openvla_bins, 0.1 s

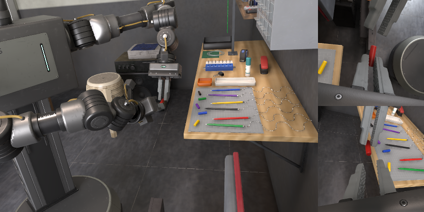R -5 7 930, 51 -7 86, 77 -40 -49, 21. L 15 -31 983, -8 100 -4, -95 -6 31, 10. Camera 531, -9 -89 -44

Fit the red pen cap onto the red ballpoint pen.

128 128 128 128 128 128 48 128 128 128 129 127 129 0
